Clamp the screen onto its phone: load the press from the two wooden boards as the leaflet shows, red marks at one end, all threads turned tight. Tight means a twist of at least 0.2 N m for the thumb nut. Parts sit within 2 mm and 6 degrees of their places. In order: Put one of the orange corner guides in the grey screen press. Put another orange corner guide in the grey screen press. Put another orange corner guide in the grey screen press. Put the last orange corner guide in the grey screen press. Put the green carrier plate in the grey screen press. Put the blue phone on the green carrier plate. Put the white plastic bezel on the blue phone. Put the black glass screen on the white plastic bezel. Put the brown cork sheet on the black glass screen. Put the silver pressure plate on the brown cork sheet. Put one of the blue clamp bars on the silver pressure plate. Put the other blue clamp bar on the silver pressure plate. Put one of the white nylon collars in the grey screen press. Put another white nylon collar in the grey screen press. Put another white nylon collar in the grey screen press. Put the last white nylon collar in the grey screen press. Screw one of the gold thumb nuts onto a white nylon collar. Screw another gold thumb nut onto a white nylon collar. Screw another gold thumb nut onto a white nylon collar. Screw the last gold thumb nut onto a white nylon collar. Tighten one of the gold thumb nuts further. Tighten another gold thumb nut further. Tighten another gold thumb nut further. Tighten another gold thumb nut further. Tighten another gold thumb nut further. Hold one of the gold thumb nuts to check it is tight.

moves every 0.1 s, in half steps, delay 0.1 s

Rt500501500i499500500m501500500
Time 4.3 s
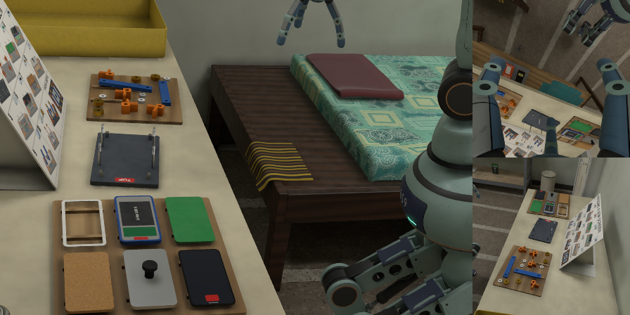C529 R558649677500600499518499402142t500418647i571541647m429541647e637569648

R497514509500502500500t500512500i490494500m510494500
R494538523500504500500
R489564541500506500500t500510499i491495499m509495499
R487586555500508500500t500507499i491495499m509495499
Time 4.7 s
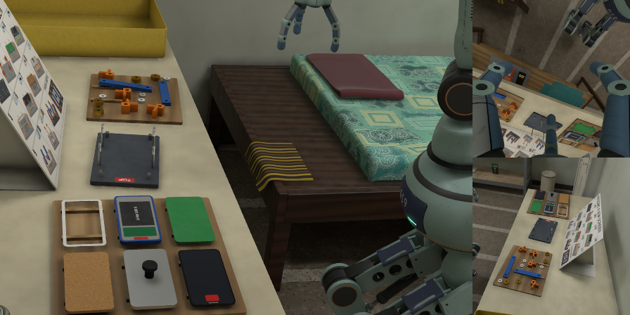C529 R557655681500600499516499401125t500429647i561535647m439535647e635569648

R487598562500508500500t500506500i490494500m510495500
R485596563501508502500t500505500i490494500m510494500
R488586557503508501500t500506500i489494500m511494500
R490566543503508501500t500507500i490494500m510494500
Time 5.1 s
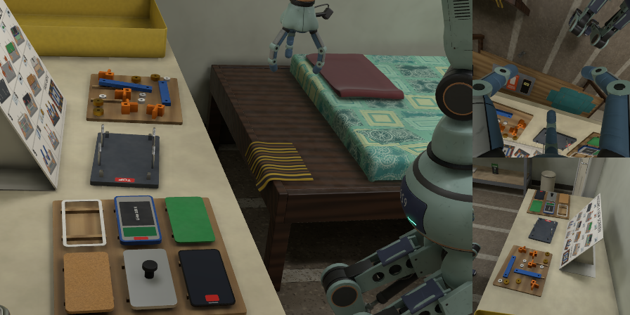C529 R554675694501600499510499400102t500437647i550529647m450529647e622572655

R494540526t500508500i490494500m510494500
R498516511t500509500i490494500m510494500
R501502502501500502500t500509500i490494500m510494500
Rt500509500i490494500m510494500
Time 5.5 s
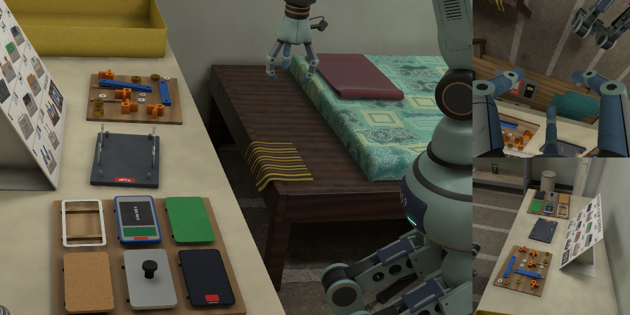C529 R553682699501600500507500400076t500448646i537521647m463522647e615574659

R500500500t500511500i490494500m510494500
Rt500512500i489494500m511494500 B502500500
Rt500512500i495498500m504497500 B509501501
Rt500512500i495497500m505497500 B519503502
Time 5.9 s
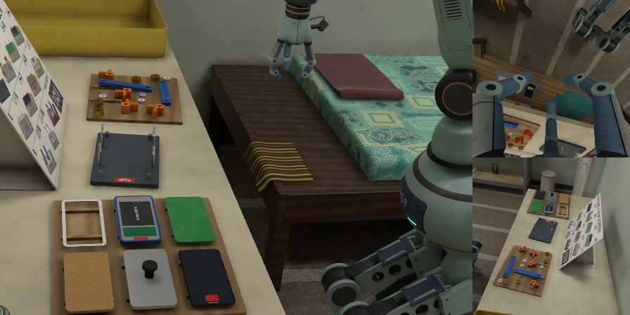C529 R553682699500600500507500400049t500461647i525515647m475515647e615574659

Rt500509500i499499500m501499500 B531505503
Rt500506498i489494496m511494496 B541506504
Rt500502500i499499500m501499500 B550507504
Rt500507498i491495497m509495497 B556508505
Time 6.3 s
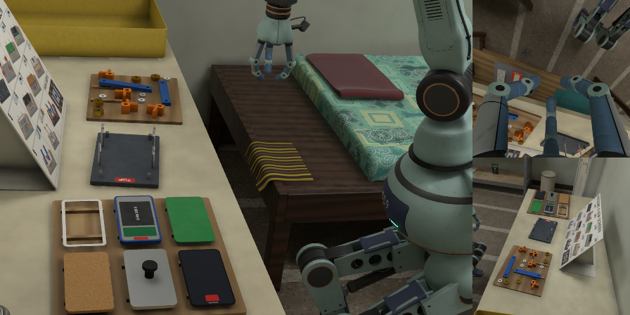C529 R538682693500600500508500400032t500472646i519511645m481511645e603574655

Rt500500501i504502502m497502502 B561509505
Rt500501501 B564510506
B564510506
B563509506
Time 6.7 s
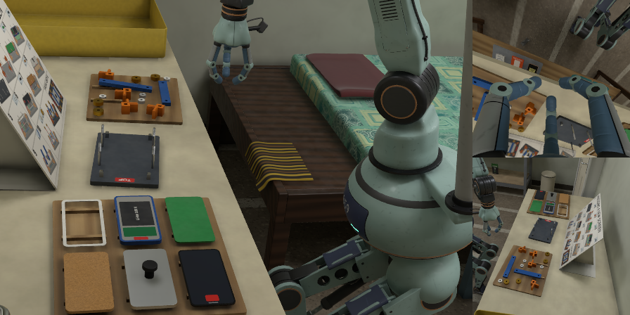C529 R512682682500600500510500400033t500474646i521512647m480512647e578574645

Rm499501500 B558508505
B551508505
B543507504
B535505503
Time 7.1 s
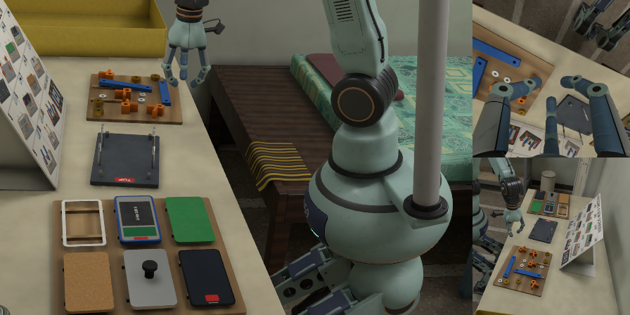C529 R488682672500600500511500401034t500475647i522513647m478513647e554574636

B524503502
B512502501
hold
hold
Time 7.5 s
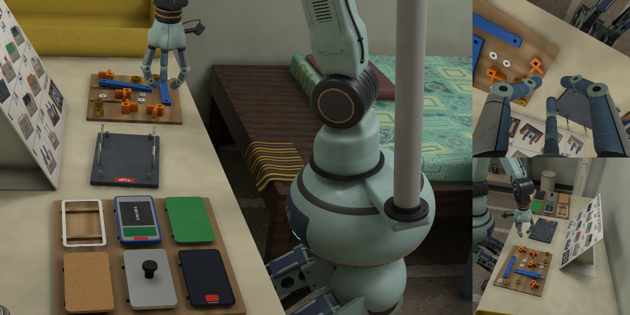C529 R479682668501600500512500401034t500475647i522513647m478513647e543574631

hold
hold
hold
hold
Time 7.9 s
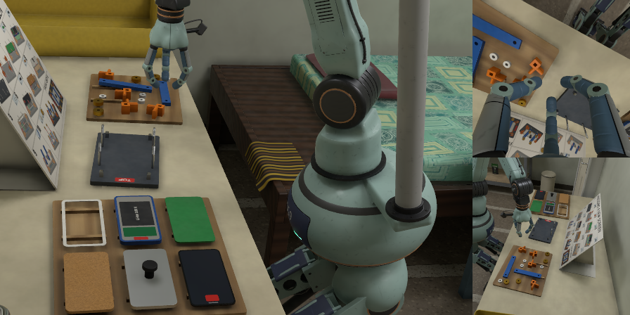C529 R479682668500600500512500401034t500475647i522513647m478513647e543574632

R494524519500502500500
R484548537500506500500
R479556543500506500500
R483548538501506502500
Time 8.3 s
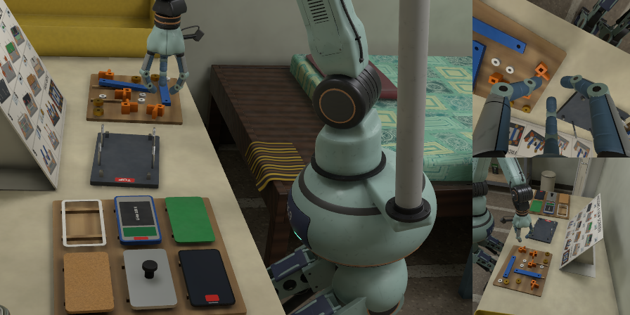C529 R477689674500600500509499400034t500475647i522513647m478513647e539576635

R491530523
hold
hold
hold
